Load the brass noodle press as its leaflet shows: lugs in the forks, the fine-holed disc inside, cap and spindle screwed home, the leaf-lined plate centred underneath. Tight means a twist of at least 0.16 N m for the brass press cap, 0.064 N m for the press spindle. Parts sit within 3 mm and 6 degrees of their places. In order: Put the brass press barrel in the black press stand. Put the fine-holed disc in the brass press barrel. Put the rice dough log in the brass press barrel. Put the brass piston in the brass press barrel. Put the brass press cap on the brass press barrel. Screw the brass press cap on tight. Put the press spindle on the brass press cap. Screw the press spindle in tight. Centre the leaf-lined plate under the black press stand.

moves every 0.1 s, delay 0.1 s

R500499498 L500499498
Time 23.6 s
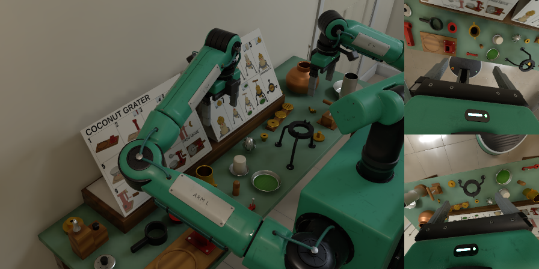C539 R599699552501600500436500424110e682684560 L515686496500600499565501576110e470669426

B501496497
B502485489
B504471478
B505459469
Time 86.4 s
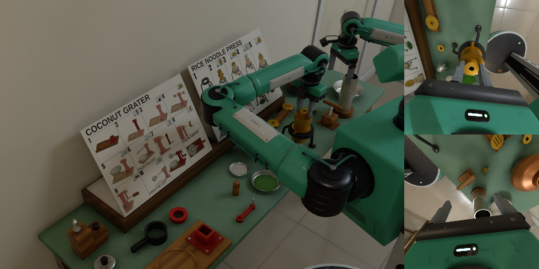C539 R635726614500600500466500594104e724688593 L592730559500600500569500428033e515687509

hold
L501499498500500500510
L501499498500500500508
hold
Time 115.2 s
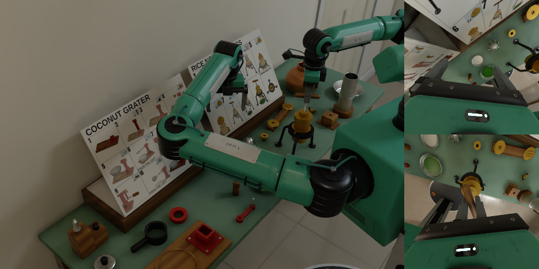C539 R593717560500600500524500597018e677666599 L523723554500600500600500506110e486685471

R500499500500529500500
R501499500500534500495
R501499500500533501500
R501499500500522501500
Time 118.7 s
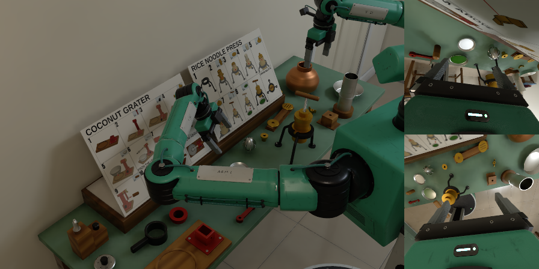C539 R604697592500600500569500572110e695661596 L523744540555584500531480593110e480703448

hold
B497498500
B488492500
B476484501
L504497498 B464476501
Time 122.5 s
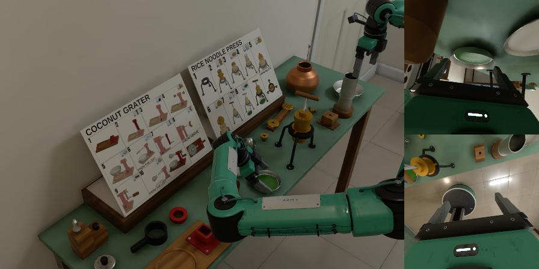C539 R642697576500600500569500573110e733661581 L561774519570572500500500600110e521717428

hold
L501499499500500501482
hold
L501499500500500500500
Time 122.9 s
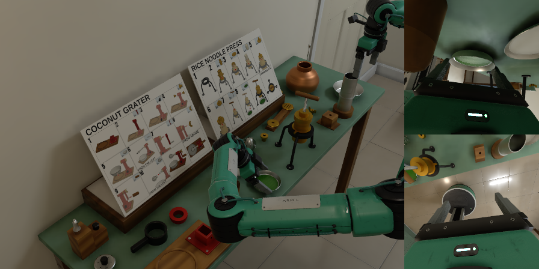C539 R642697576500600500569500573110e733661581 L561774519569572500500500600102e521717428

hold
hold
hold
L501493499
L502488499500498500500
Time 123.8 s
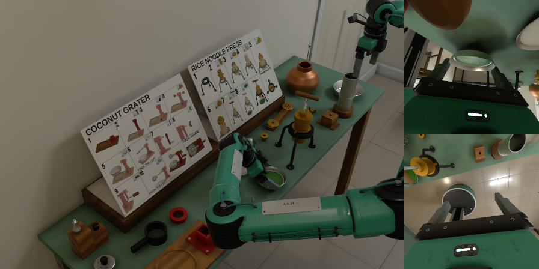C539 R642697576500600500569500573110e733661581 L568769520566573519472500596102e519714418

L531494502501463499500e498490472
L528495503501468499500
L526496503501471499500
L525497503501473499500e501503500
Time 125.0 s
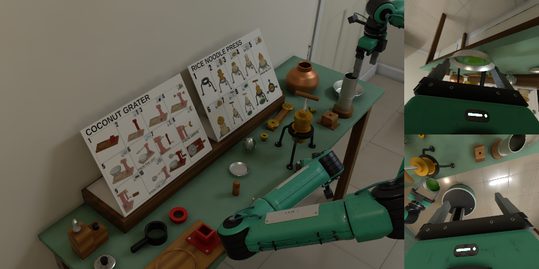C539 R642697576500600500569500573110e733661581 L600767531488572569402501482101e533743439

L520503524499460501500e539499591
L516503526499461501500e541486586
L511504525499466501500e538483569
L505505523500476501500e528483546
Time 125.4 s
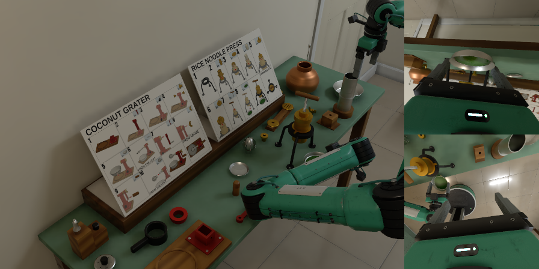C539 R642697577500600500569500573110e733661581 L607769542453572551427500432101e550740474

L501504516500486500500e515488525
hold
L500499500
hold
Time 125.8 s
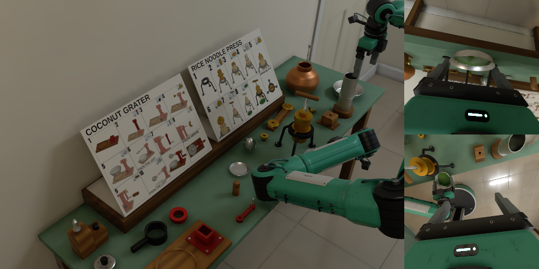C539 R642697577500600500569500573110e733661581 L607770546447572544436500423101e554737480

hold
L491502506e494490500
L482505513e488480501
L479506515e487475502
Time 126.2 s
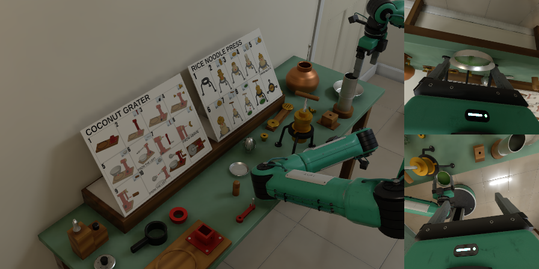C539 R642697577500600500569500573110e733661581 L603771550447572544436500423101e552733481

L483506513500501500500e490479502
L488506509e494484502
L492506505500500500510e496490501
L496503502500500500508e499495501
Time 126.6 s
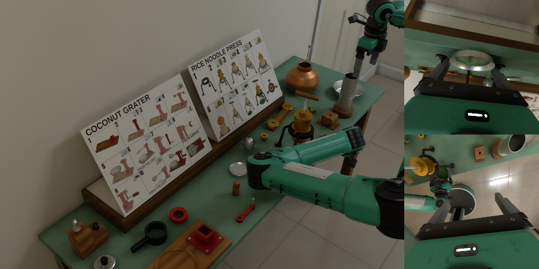C539 R642697577500600500569500573110e733661581 L598775554447572545436500423109e549725481

hold
hold
L502499497
L511499490e502490507
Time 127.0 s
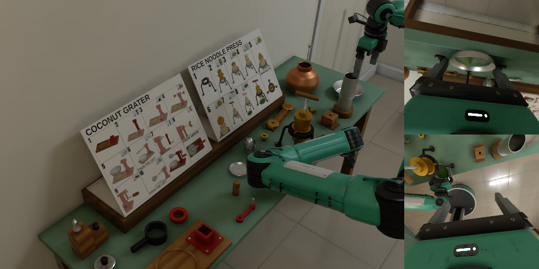C539 R642697577500600500569500573110e733661581 L598775554447572545436500424109e549725482

L521499481e506480515
L525497478501500500500e509477518
L524498479e511478518
L515499486e508486512
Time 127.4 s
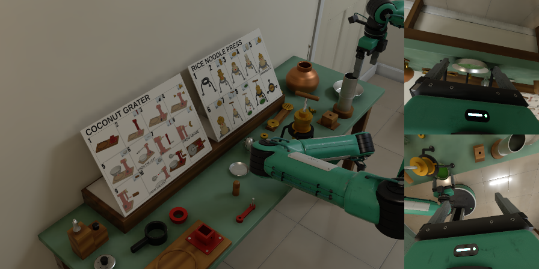C539 R642697577500600500569500573110e733661581 L607775546447571545435500424109e552716489

hold
hold
L499499499500500500460
L500499499500500500460
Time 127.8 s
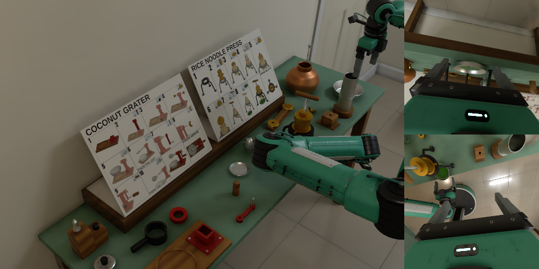C539 R642697577500600500569500573110e733661581 L608775545447572545436500424102e553715490

L500499499500500500460
L500499499500500500480
hold
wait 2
L496499502e498494500
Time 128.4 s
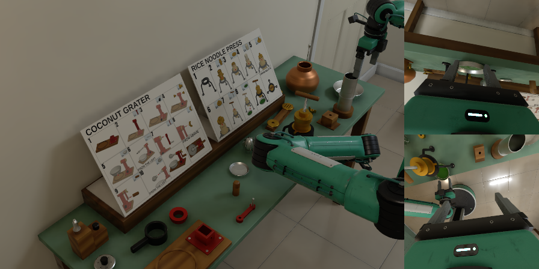C539 R642697577500600500569500573110e733661581 L609775545447572545436500423060e553715490

L491499506e497489500
L489499508e496486500
L489499508e496486500
L490499507e497492499
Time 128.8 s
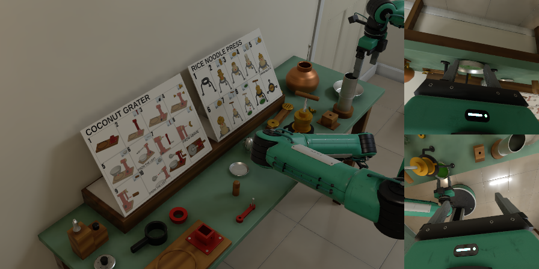C539 R642697577500600500569500573110e733661581 L605775548447572545436500423060e552709490

L490499507e495495497
L489499508
L490499507
L494499504
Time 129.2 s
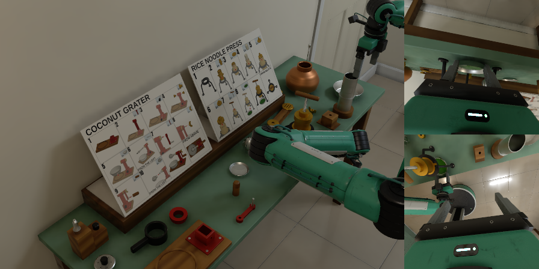C539 R642697577500600500569500573110e733661581 L601775552447572545436500423060e550708489

hold
hold
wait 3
L499499498
hold
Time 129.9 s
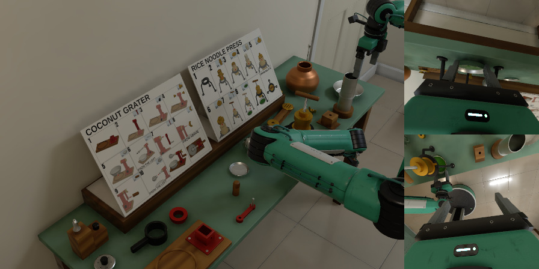C539 R642697577500600500569500573110e733661581 L600775552447572545436500423060e550708489

hold
hold
L508495492
L516489485e507489508
L516481486e508475511
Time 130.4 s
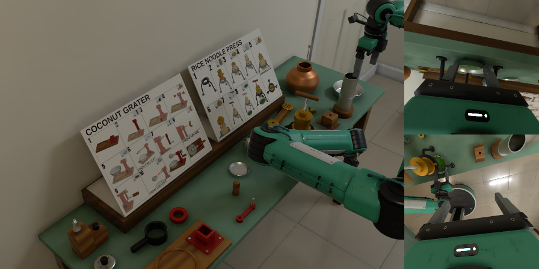C539 R642697577500600500569500573110e733661581 L602774550447572545436500424060e551706490

L511474490500500500540e506474508
L509471491499500500540e506469507
Re498501501 L508472491499500499540e505469505
L505483494500500500525
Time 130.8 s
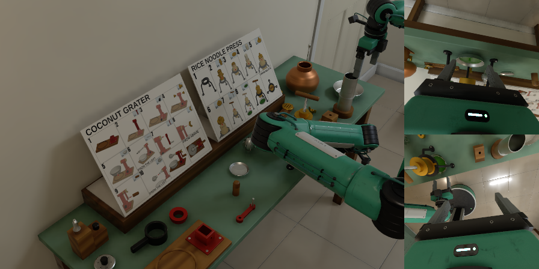C539 R642697577500600500569500573110e733661581 L607762546447572545435500424096e553692493

L502494498
hold
L499499499
hold
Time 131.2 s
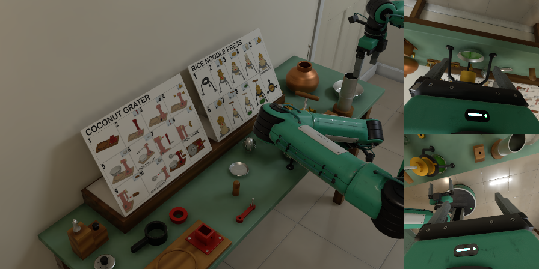C539 R642697577500600500569500573110e733661581 L608760545447572545435500424110e554691493

hold
hold
L496503503500500500470
L491507506500500500460
L489509507500500500460
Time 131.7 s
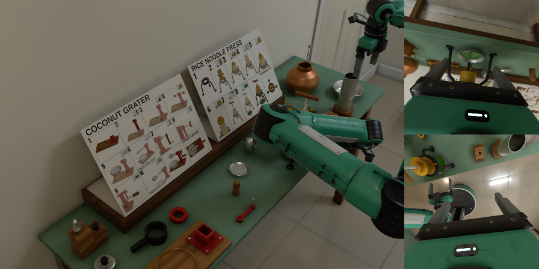C539 R642697577500600500569500573110e733661581 L607761546447572545435500424087e553692493

L490509507500500500460
L489509508500500500467
L489510508501500499483
L488514509
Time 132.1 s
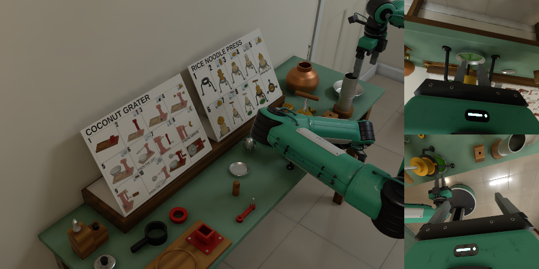C539 R642697577500600500569500573110e733661581 L602765550447572545435500424020e551694491

L487516509500500500500
L489515508
L493513505e500504500
L496509501
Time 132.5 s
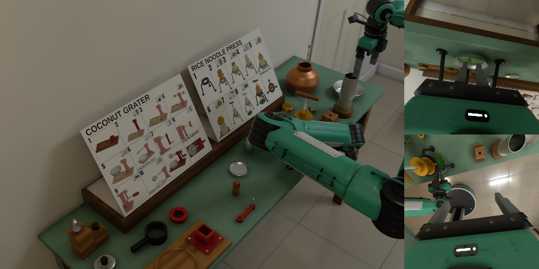C539 R642697577500600500569500573110e733661581 L597772554447572545436500423021e551697491

L500504499
L502501497
L503500496500500500540
L502500497500500500540
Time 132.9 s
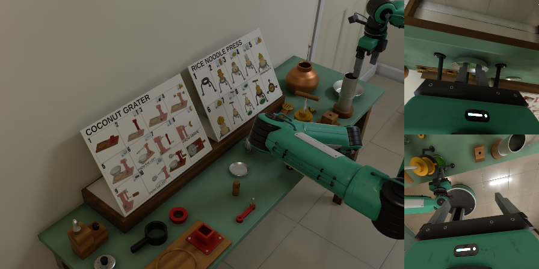C539 R642697577500600500569500573110e733661581 L597774554447572545436500423022e551698491

L501500498500500500540
L501500499500500500540
L501501499500500500540
L500501498500500499540
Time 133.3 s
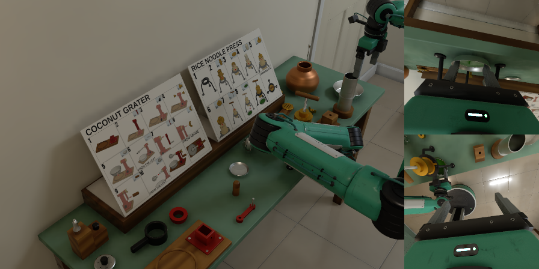C539 R642697577500600500569500573110e733661581 L598774554446572545436500423059e551698491

L500501498500500499540
L500501498500500500540
L500501498500500500540
L500501499500500500540
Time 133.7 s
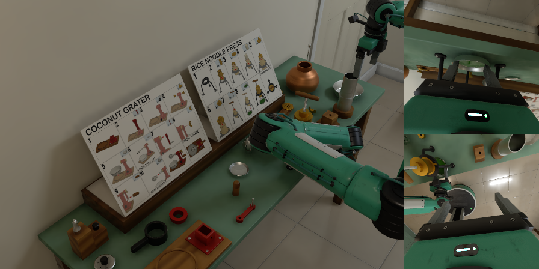C539 R642697577500600500569500573110e733661581 L598774554446572545436500423061e551698491

L500501499500501500540
L500501499500501500540
L500501498500500499540
L500501498500500499540
L500501498500500500540
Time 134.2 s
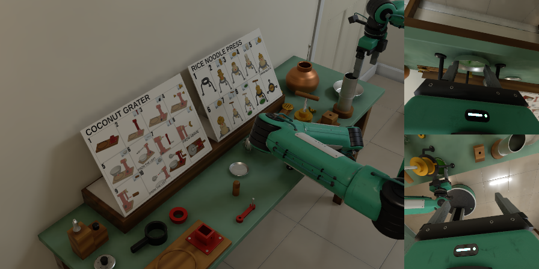C539 R642697577500600500569500573110e733661581 L598774554447572545436500424061e551698491

L500501499500500500540
L500501499500500499540
L500501499500500499540
L500501499500500500540
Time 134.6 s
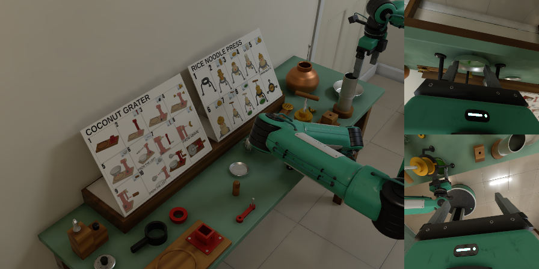C539 R642697577500600500569500573110e733661581 L598774554447572545436500424061e551698491

L500501499500500500540
L500501499500500500540
L500501499500500499540
L500501499500500499540
L500501499500500500540
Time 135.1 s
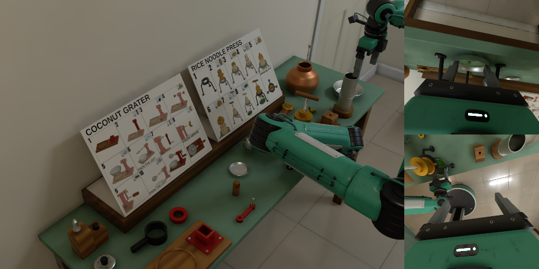C539 R642697577500600500569500573110e733661581 L598774554447572545436500423061e551698491

L500501499500500500540
L500501499500500500540
L500501499500500500540
L500501499500500500540
L500501499500500500540
L500501499500500500540
L500501499500500499540
L500501499500500499540
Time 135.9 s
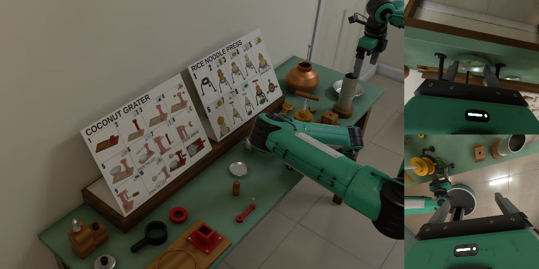C539 R642697577500600500569500573110e733661581 L598774554446572545436500423061e551698491

L500501499500500500540
L500501499500500500540
L500501499500500500540
L500501499500500500540
L500501499500500500540
L500501499500500500540
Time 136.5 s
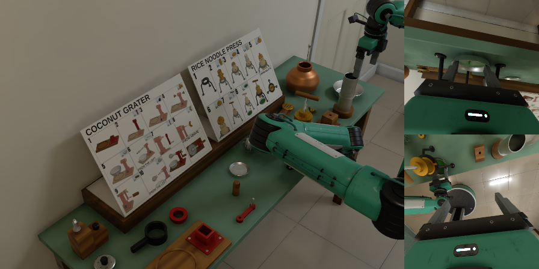C539 R642697577500600500569500573110e733661581 L598774554446572545436500423062e551698491

L500501499500500500540
L500501499500500500540
L500501499500500499540
L500501499500500499540
L500501499500500500540
L500501499500500500540
L500501499500500500540
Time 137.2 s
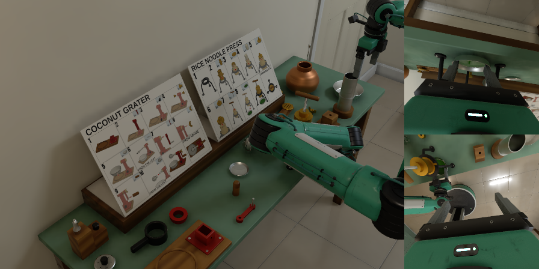C539 R642697577500600500569500573110e733661581 L598774554446572545436500423062e551698491

L500501499500500500540
L500501499500501500540
L500501499500501500540
L500501498500500500540
L500501498500500500540
L500501499500500499540
L500501499500500499540
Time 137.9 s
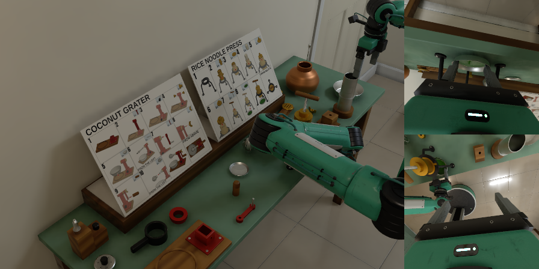C539 R642697577500600500569500573110e733661581 L598774554447571545436500424062e551698491

L500501499500500500540
L500501499500500500540
L500501499500500500540
L500501499500500500540
L500501499500500500540
L500501499500500500540
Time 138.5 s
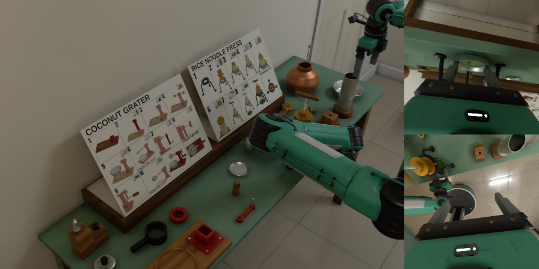C539 R642697577500600500569500573110e733661581 L598774554446572545436500423062e551698491

L500501499500500499540
L500501499500500499540
L500501499500500500540
L500501499500500500540
L500501499500500500540
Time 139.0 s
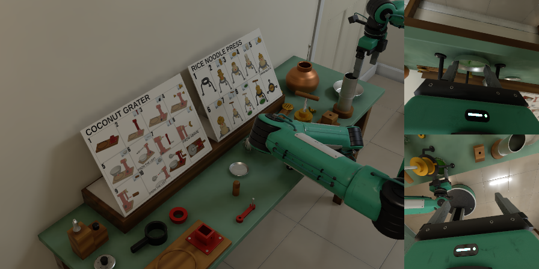C539 R642697577500600500569500573110e733661581 L598774554446572545436500423062e551698491

L500501499500500500540
L500501499500500500540
L500501499500500500540
L500498498500500500503
L501492498
L505490495500500500497
